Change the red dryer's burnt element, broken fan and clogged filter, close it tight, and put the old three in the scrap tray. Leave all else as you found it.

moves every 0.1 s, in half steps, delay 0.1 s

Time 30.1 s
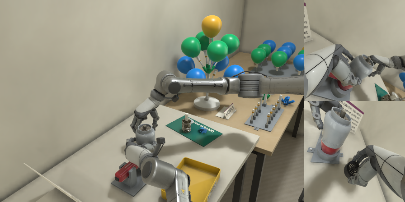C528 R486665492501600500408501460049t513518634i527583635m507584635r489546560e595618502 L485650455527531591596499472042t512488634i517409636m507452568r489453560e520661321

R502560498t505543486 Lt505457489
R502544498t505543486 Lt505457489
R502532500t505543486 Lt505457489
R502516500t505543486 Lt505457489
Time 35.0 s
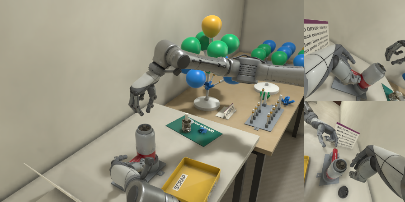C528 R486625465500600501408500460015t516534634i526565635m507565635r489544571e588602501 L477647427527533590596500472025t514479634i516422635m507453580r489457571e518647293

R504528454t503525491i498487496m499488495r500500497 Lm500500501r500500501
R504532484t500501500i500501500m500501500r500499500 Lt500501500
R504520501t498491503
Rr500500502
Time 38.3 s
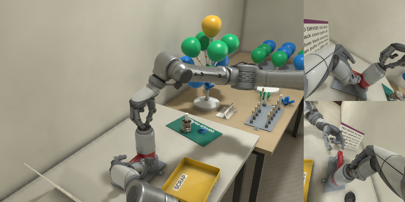C528 R486631459500600500408500460002t517540634i526559636m507558635r489544566e587607500 L476647427527533590596500472030t513481634i516418635m507453581r489457572e518647293

R546456474500492500500t501512496r500501497
R570498459500488498500t501512496r500501497
R581534454500490500500t500512496
R581552454498492500500t500512496r500501498
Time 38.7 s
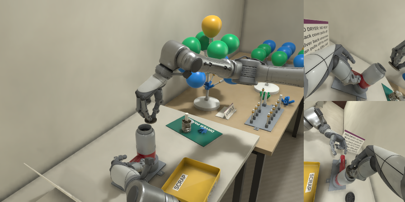C528 R496623453499600501411500454002t517540634i525559636m506558635r489545562e592606504 L477647427527533590596500472030t513481634i516418635m507453581r489457572e518647293

R579560454498492498500t500512496e538546515
R579560454498490498500t500512496r500502499
R579560454498490498500t500512496
R579560454500492498500t500512496
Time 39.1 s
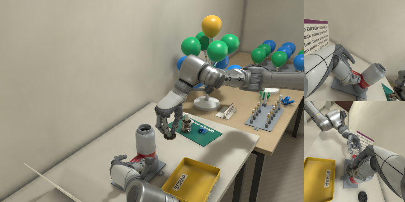C528 R511634444499600500414500449002t517540634i525559636m506558635r489546560e599614507 L477647427527533590596500472030t513481634i516418635m507453581r489457572e518647293

R574562455500492500500t500512496
R572568457498492500500t500512496
R561578465498492498500t500512496
R548586474500492498500t500512496
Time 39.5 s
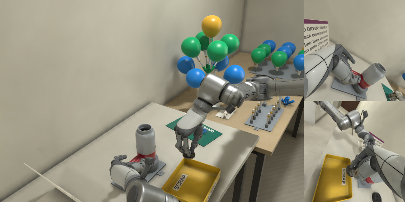C528 R528650433499600500418499443002t517540634i525559636m506558635r489547560e610629506 L477647427527533590596500472030t513481634i516418635m507453581r489457572e518647293

R530592484500490500500t500512496
R515590492500492500500t500512496
R506574497500494500500t499512496
R504554499t499511496
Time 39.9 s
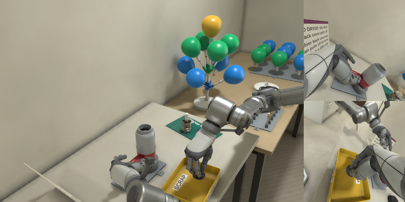C528 R533670430500600500421500439002t517540634i525559636m506558635r489547560e617639503 L477647427527534590596500472030t513481634i516418635m507453581r489457572e518647293

R504538499t499511496
R502530500t499511496
R502514500t499512496
R502504500t499512496
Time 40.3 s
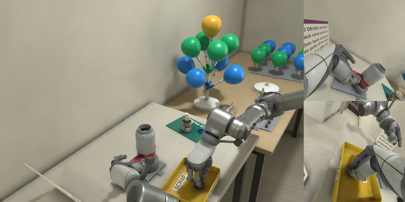C528 R533677430500600500422500438002t517540634i525559636m506558635r489547560e619643502 L477647427527534590596500472030t513481634i516418635m507453581r489457572e518647293

Rt499512496i499493497
Rt499512496
Rt499509497i499495498m500496498
R502498500t500503499i499498499m500499499
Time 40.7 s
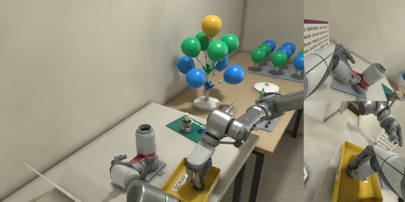C528 R533678430500600500422500438002t517540634i526558635m506558635r489547560e619643502 L477647427527534590596500472030t513481634i516418635m507453581r489457572e518647293

R502496500t500499500i499501500m500501500
hold
R502492500t500499500i500501500m500501500
R504478501t500499500i500501500m500501500
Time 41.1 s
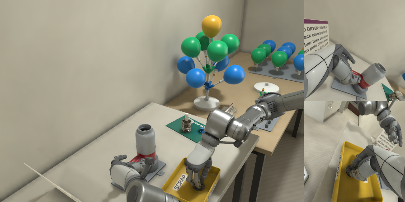C528 R533678430500600500422500438005t517538634i525560635m506559635r489547560e619643502 L477647427527533590596500472030t513481634i516418635m507453581r489457572e518647293

R504460501500504500500t500497500i500503500m500503500
R502448500500516500500t499493500i500509500m500510500r500498503
R502444500500530500500t498490500i500512500m500513500r500497507
R502444498500536500500t498489500i500512500m500513500r500497507
